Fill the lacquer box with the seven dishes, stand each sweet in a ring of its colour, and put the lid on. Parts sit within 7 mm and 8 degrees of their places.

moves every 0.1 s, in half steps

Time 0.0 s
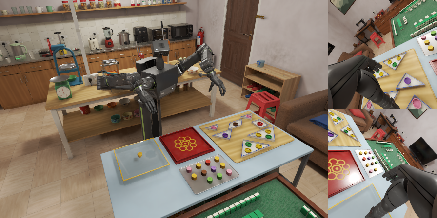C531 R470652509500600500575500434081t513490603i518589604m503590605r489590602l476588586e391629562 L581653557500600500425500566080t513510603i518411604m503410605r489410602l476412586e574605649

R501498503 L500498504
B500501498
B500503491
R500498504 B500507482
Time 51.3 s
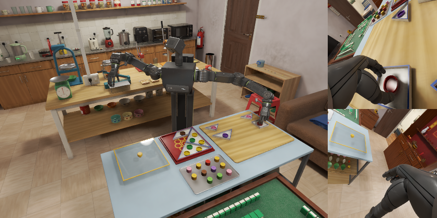C531 R398651612500600500474500403081t513490603i518589604m503590605r489590602l476588586e410629705 L677725572500600500544500590045t513489605i520432605m506432606r491466555l482467550e648668651

L494512501
L497518501
L499522502
L500522500
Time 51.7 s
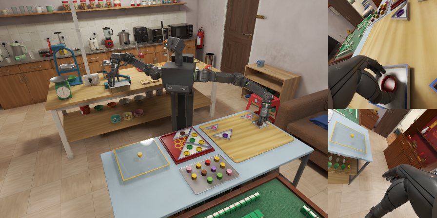C531 R398651612500600500474500403081t513490603i518589604m503590605r489590602l476588586e410629705 L676727572500600500544500590045t513489605i520432605m506432606r491466555l482467550e648669650

hold
hold
hold
hold
Lt500497500i500503500m500503500
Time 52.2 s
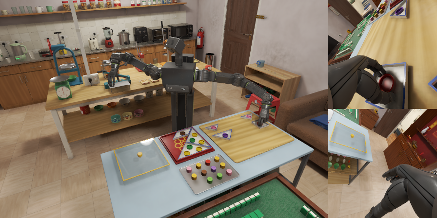C531 R398651612500600500474500403081t513490603i518589604m503590605r489590602l476588586e410629705 L676729572500600500544500590044t513489605i520432605m506432606r491466555l482467550e648669650

Lt500495500i500505500m500505500
Li500505500m500505500
Lt500495500i500505500m500506500
Lt500501500i500503500m500501500
Lt500491498i500504499m500504498r500500499l500500499
L499500502t501481496i499507498m499508497r500500498l501500498
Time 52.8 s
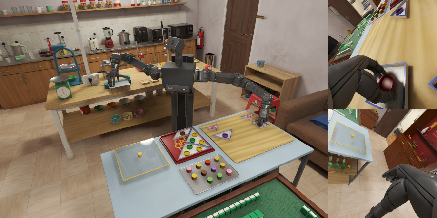C531 R398651612500600500474500403081t513490603i518589604m503590605r489590602l476588586e410629705 L676729572500600500544500590036t513486605i520437605m506437605r491466555l482467550e648669650

Lt502474493i499510498m499511496r500500497
Li499511498l501500498
Li499512498m500513497r500500498l501500498
Lr500500498
Lm500513496r500500498l500500498
hold
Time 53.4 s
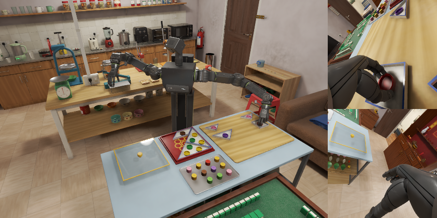C531 R398651612500600500474500403081t513490603i518589604m503590605r489590602l476588586e410629705 L676729572500600500544500590034t513484604i520438605m505438605r492466551l482467546e648669650

Lr500500498l500500498
hold
Lt501476493r500499498l501501500
Ll501501501
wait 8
L500492500
L500484500
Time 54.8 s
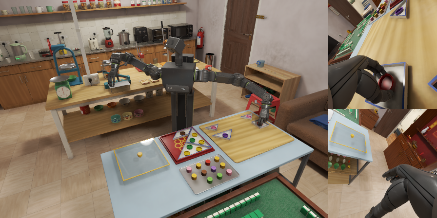C531 R398651612500600500474500403081t513490603i518589604m503590605r489590602l476588586e410629705 L676729572500600500544500590034t513484604i520438605m505438605r492466549l483468545e648669650

L500464500
L497446501
L491440499
L482446495500502500500e500490512
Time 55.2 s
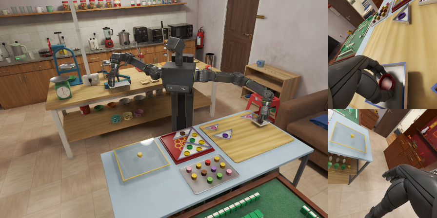C531 R398651612500600500474500403081t513490603i518589604m503590605r489590602l476588586e410629705 L676722572500600500544500590034t513484604i520438605m505438605r492466549l483468545e648667651

L456464487500506500500
L428480476500510500500
L397490465500514500500
L375496458500516500500
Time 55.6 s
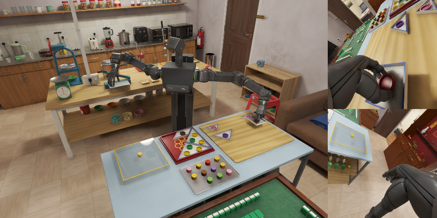C531 R398651612500600500474500403081t513490603i518589604m503590605r489590602l476588586e410629705 L665718568500600500549500587034t513484604i520438605m505438605r492466549l483468545e648666653

L363498455499518502500
L357498452499520502500
L356498454499520502500
L356498454499520502500e507490459
